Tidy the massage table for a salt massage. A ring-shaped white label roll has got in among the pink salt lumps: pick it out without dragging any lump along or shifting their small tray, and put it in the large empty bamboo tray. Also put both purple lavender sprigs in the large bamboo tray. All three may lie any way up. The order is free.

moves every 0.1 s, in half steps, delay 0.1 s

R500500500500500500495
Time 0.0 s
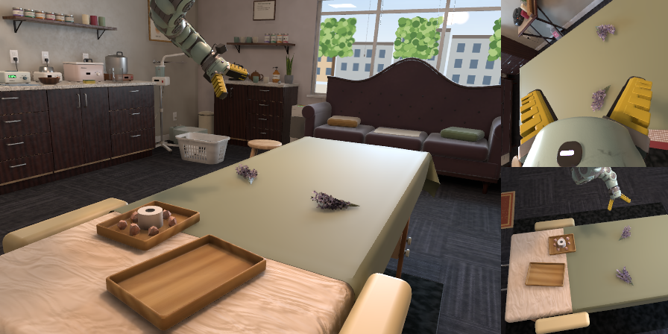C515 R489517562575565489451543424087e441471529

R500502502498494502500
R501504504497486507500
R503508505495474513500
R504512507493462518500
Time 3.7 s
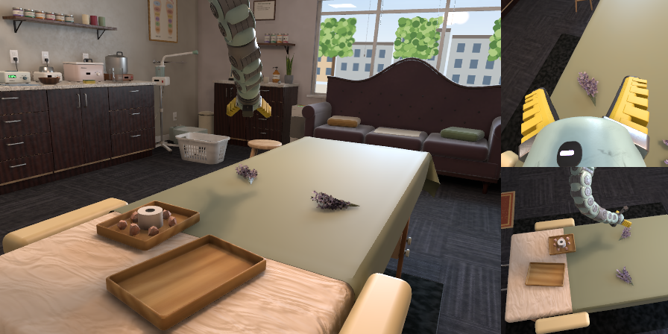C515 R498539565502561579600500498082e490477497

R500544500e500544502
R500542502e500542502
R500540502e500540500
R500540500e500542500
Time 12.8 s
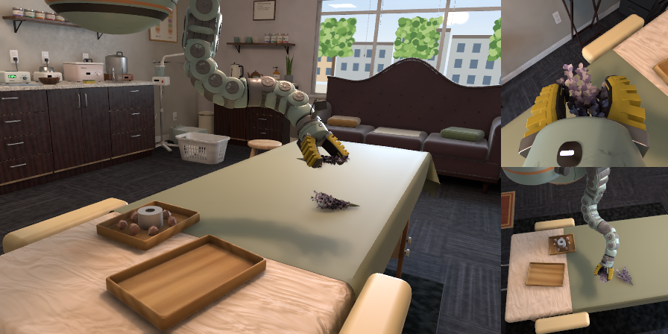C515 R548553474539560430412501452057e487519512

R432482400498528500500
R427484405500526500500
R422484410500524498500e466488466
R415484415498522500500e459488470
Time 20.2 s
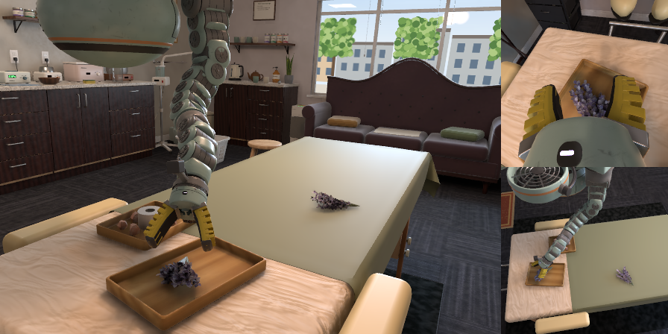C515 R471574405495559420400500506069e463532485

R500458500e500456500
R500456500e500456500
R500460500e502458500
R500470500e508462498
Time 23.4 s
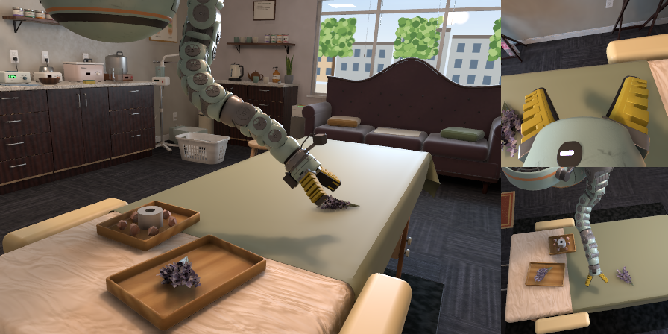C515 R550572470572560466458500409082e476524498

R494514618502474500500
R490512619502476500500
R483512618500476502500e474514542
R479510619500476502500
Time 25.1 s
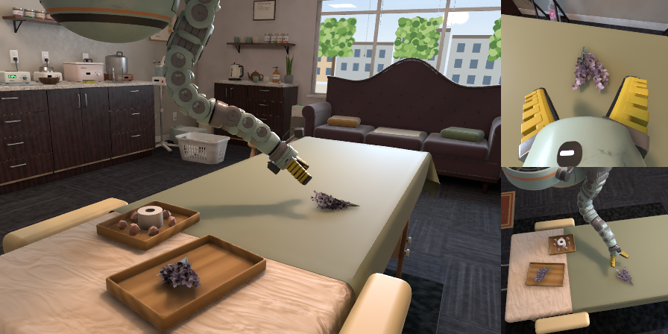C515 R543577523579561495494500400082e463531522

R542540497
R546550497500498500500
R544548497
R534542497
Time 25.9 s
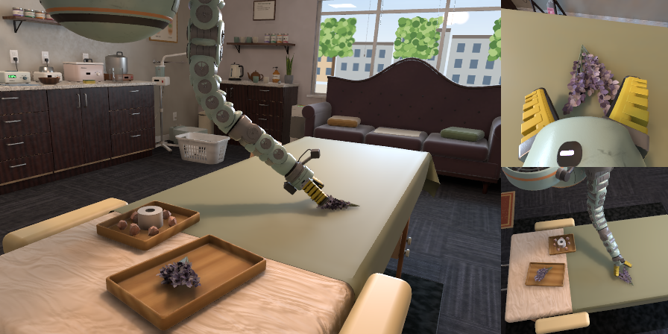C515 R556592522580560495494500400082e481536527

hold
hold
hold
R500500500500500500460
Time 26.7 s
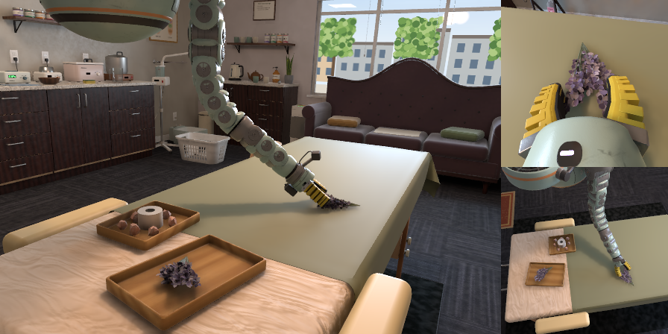C515 R556593522580560495494500400058e483536528

R500500498500500500490
R500498498500500500490
R500488498
R500474498
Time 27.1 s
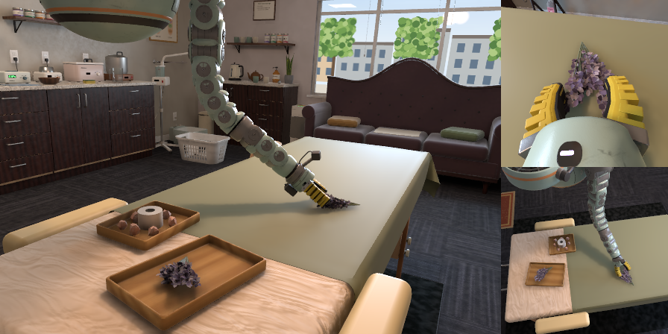C515 R556593522580560495494500400056e483536527

R500454498
R502440498500502500500
R502436498
R502444498
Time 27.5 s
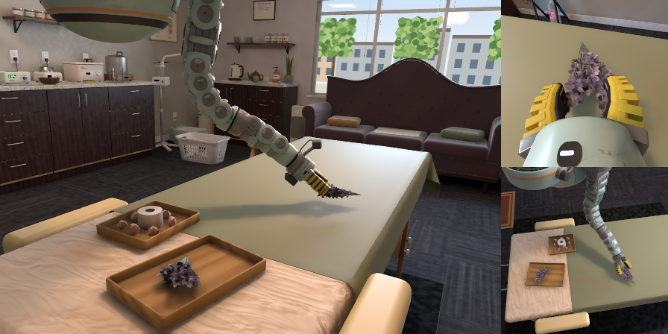C515 R556583522579561496494500400056e478534522

R500466498
hold
hold
R502500500
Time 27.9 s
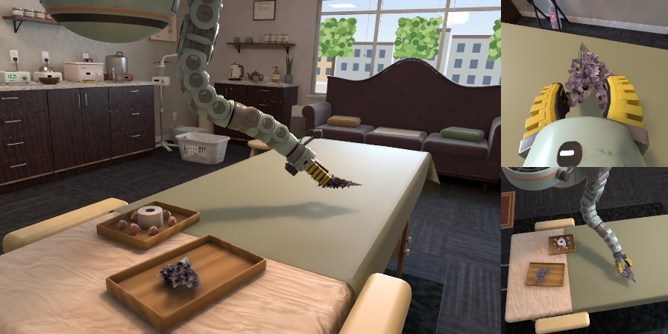C515 R556577522579561495494500400056e476531519

hold
R500498490500504500500
R499494467500512500500
R497490444500524500500
R493486424500532500500
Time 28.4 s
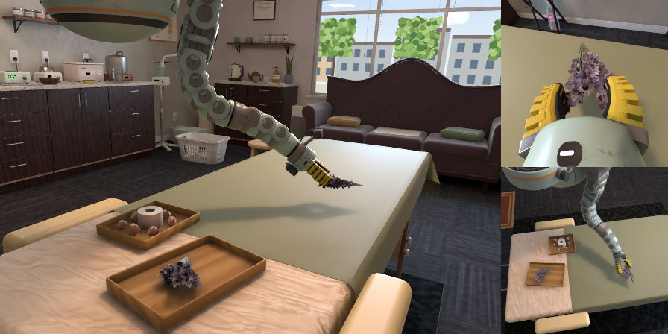C515 R556576520579561493491500400056e476531518

R487484417498538498500
R482484412498538498500
R478486413500540500500
R474486411500540500500
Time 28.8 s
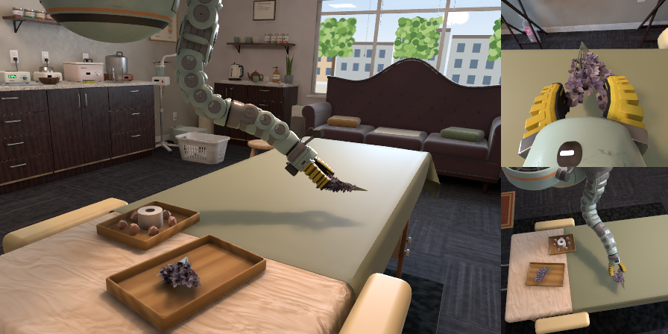C515 R554573504576560474467500405056e475530518

R470484414498540500500
R465484417498538500500
R461484418498540500500e498498502
R457484419500540500500e498498502
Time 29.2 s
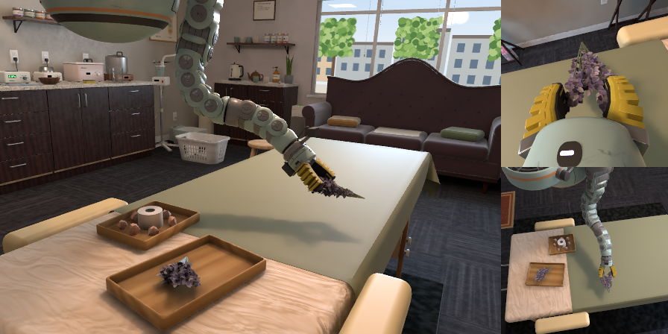C515 R548570486566560455443500418056e474530517

R453484422500540500500e498496500
R447484423498538500500e497496495
R442484428498538500500e497496495
R439486431498540500500
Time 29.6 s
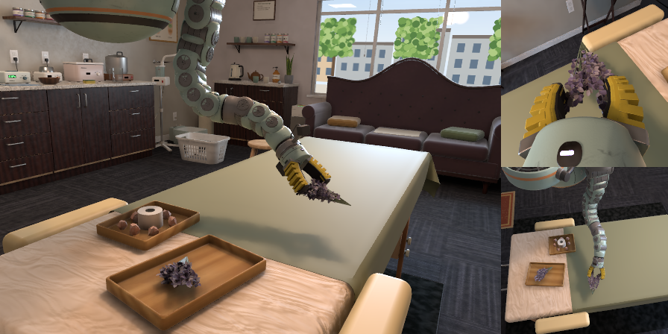C515 R538567470551560439423500436056e474529516

R435486432500540500500
R434484436500538500500
R430482439500538500500
R427484443498540500500e498496492
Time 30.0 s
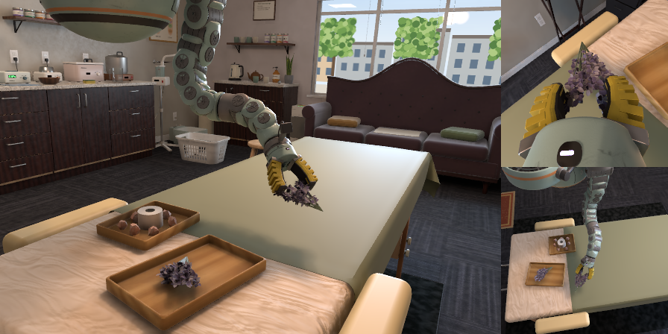C515 R525564457533560428409501459056e472528514

R426484446498540500500e499496494
R421486451500540500500e496496491
R417484456500538502500e491494487
R414486460500538502500
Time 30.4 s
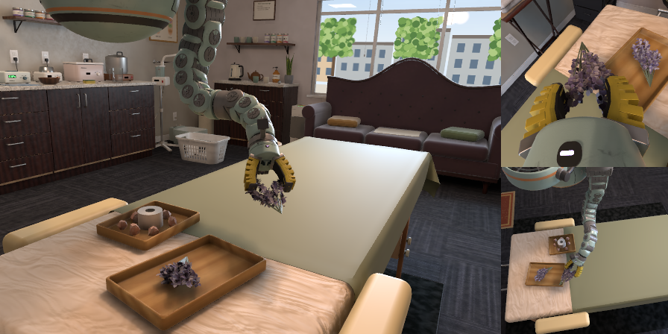C515 R510561445513560421401501485056e471527512

R420488467498536502500
R431490473498530500500
R449492482500524500500
R465494489500516500500
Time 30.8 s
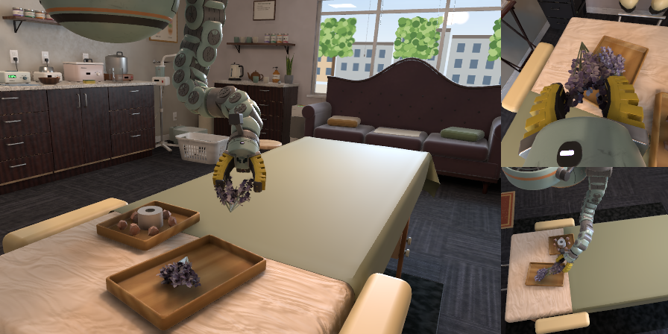C515 R494558438493560420400501509056e469525509

R483496495500508500500
R491498498
hold
hold
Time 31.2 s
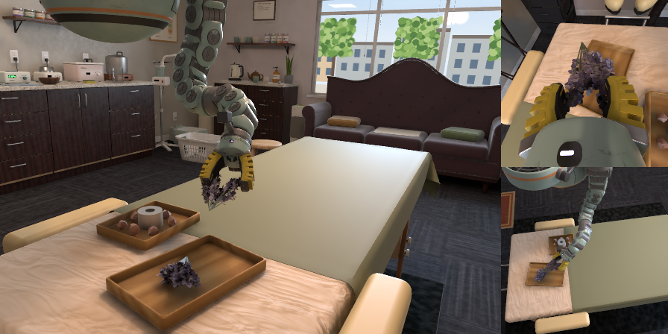C515 R489557437487560421401501516056e468525508

hold
R500504502
R500518500e505518503
R500534500e507536503
R500550500e504548501
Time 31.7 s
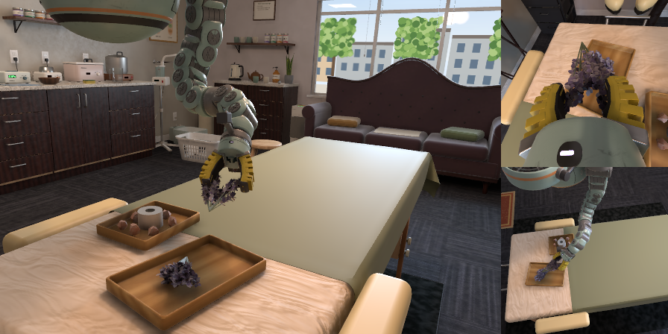C515 R489558437488560421401501516056e468526508

R498554500e502548500
R500550500e502546500
R500544500e500544500
R500540500e500542498
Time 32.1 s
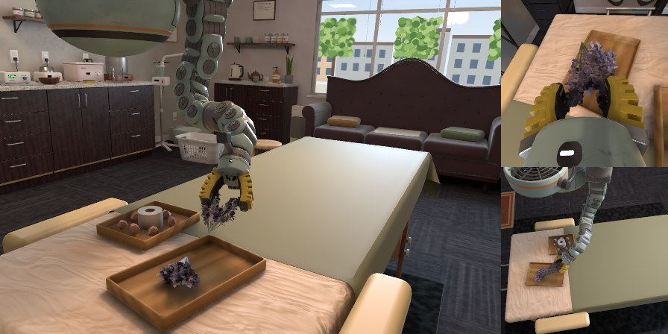C515 R489569437487560421401501516056e469535509

R498538500e500540498
R500528500e500536498
hold
R500502500
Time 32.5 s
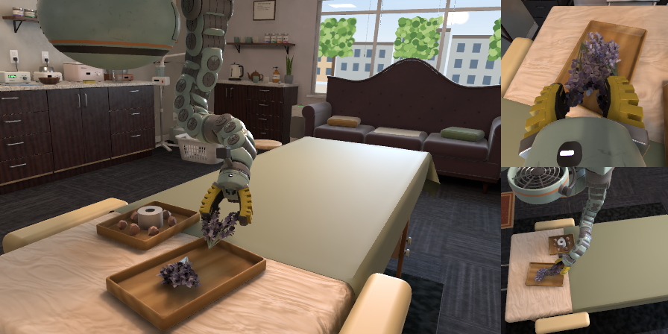C515 R489576437487560421401501516056e468543508

hold
hold
hold
R497508484500502502500
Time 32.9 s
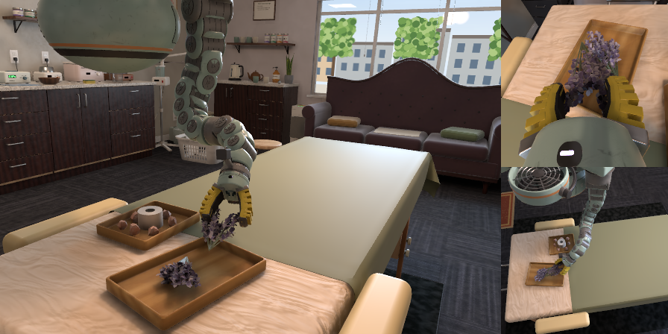C515 R489577437487560421401501516056e468544508

R493516467
R491524447
R489530439
R490540453
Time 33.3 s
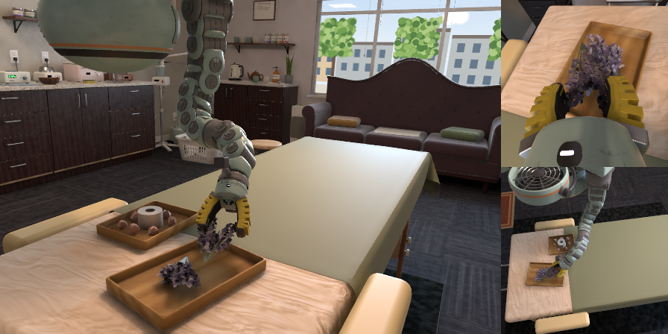C515 R488580429486560421402499517056e470544504

R495542475
R499542496
R504534501
R503530504
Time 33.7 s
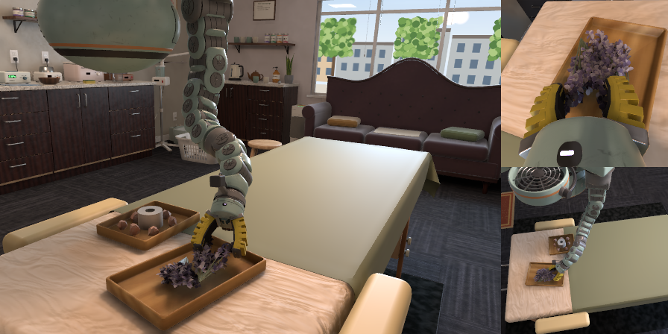C515 R487588424485559421402499518057e473546499

R500520500502500500510
R498512500502500500508
hold
hold
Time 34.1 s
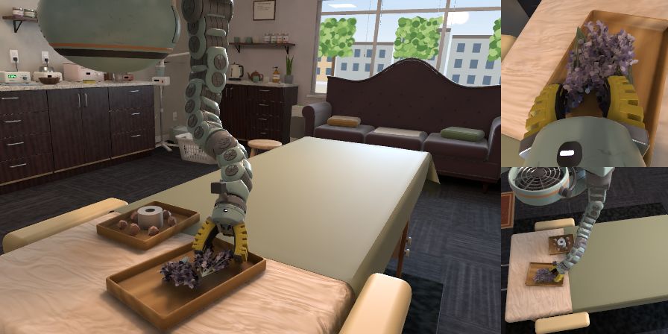C515 R487591424486559420401500517056e474547499

hold
hold
hold
hold
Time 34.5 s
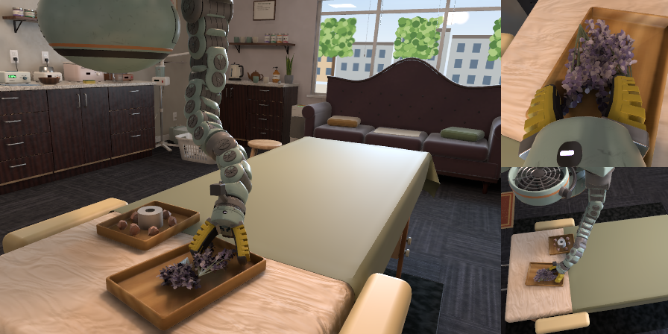C515 R487592424486560421402500517068e474547499

R498472498
R496440501500502500500
R486416511500508500500
R477412525500516500500
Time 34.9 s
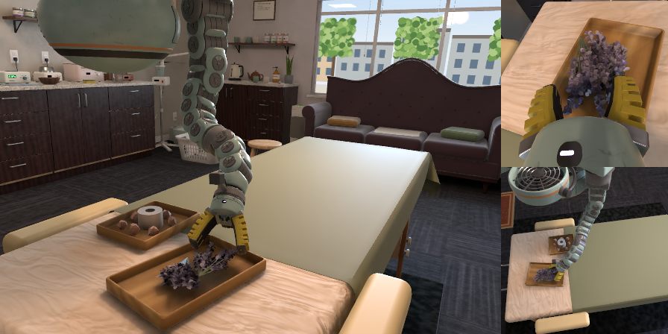C515 R486584425485560421402500518068e472545499

R459432549500526500500
R447458568498536500512
R437476580498542502500e488502549
R437480582498542502500e494504548
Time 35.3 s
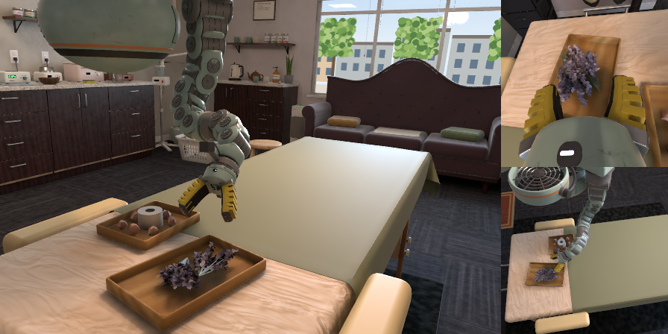C515 R478572436471560425407500536068e466541504

R440486584500544502500
R444488585500544502500
R448494586498544502500e508506549
R451498588498544502500e523512561
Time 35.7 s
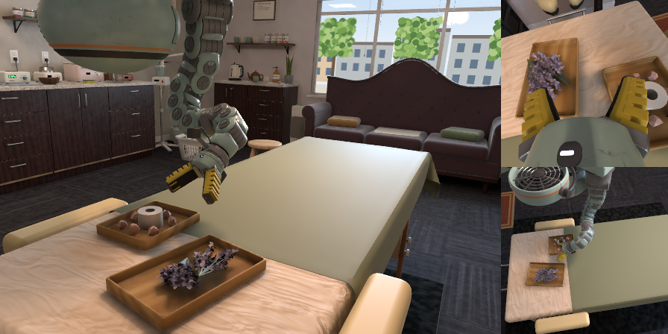C515 R466568453451560436421500561080e464541514

R455502589500542502500e532512567
R459504588500542502500e534508565
R467506576500536502500e531504553
R474506562500530502500e525500542
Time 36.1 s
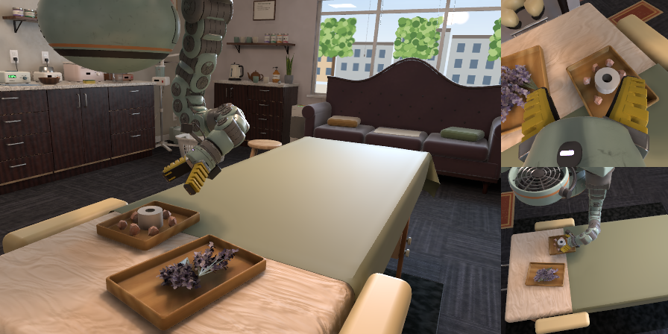C515 R457569470435559452441500581080e468543527

R482504542500522502500e520498529
R489502527500514502500e516498517
R495500513e513498512
Re512498508
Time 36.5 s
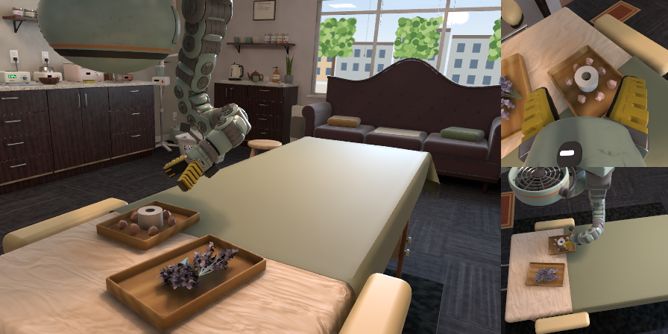C515 R454570478429558461452500588080e472543534

hold
hold
R488514492500496498500e504500507
R474528485500492498500e506502517
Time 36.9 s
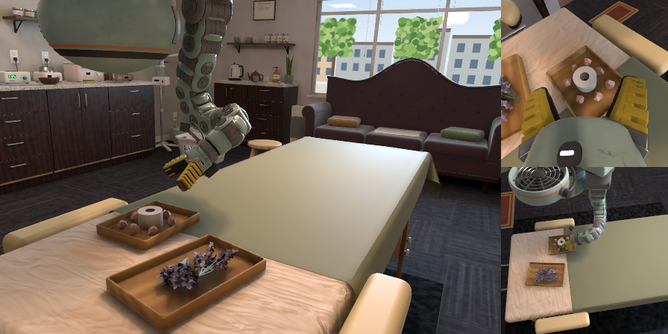C515 R453570478428558461452499588080e474543535

R457544478500488498500e493510514
R450552474498484498500e475516509
R450552478498484500500e470516504
R462544483500488498500
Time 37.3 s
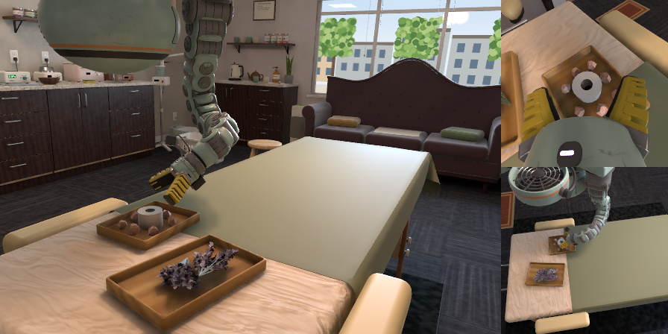C515 R445579473432558456445500584080e472545537

R477536488500492498500
R486530493500496498492
R493520495
R496514499
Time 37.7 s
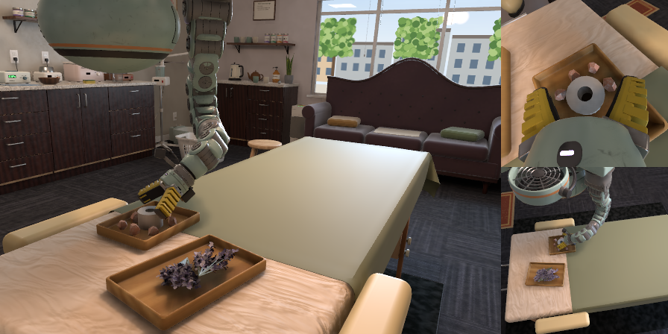C515 R440586471434559452441500581080e469547536

hold
hold
R500500500
R500500500500500500460
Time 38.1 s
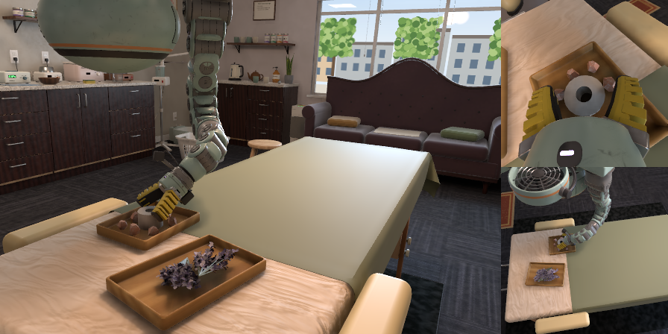C515 R440587471435559452441500581073e468548536

R500500500500500500460
R500500500500500500460
R500500500500498500460
R500500500500500500460
